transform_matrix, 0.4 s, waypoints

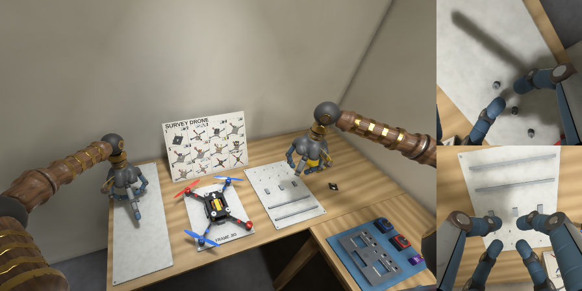R 552 -399 190, 0 0 -100, 80 61 0, 38, tips 0 -29 179, 29 0 179, 0 29 179, -29 1 179. L 735 317 27, -18 -3 -98, -19 98 0, 24, tips 0 22 163, 146 0 158, 0 -22 163, -148 0 156. Base. Camera 116 170 852, 68 -28 -68, -33 -94 6
right matrix: -0.605 0.796 0.003 0.552 0.796 0.605 -0.001 -0.399 -0.003 0.002 -1.000 0.190; gripper: 0.038; thumb: 0.000 -0.029 0.179; index: 0.029 0.000 0.179; middle: 0.000 0.029 0.179; ring: -0.029 0.001 0.179
left matrix: -0.966 -0.189 -0.178 0.735 -0.186 0.982 -0.030 0.317 0.181 0.004 -0.984 0.027; gripper: 0.024; thumb: 0.000 0.022 0.163; index: 0.146 0.000 0.158; middle: 0.000 -0.022 0.163; ring: -0.148 0.000 0.156
base: 0.000 0.000 0.000

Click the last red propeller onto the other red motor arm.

right matrix: -0.607 0.794 0.002 0.552 0.794 0.607 -0.002 -0.399 -0.003 0.000 -1.000 0.190; gripper: 0.039; middle: -0.001 0.030 0.179; ring: -0.029 0.000 0.179
left matrix: -0.962 -0.195 -0.191 0.713 -0.192 0.981 -0.034 0.323 0.194 0.004 -0.981 0.033; index: 0.145 0.000 0.157; ring: -0.145 0.000 0.158
base: 0.000 0.000 0.001
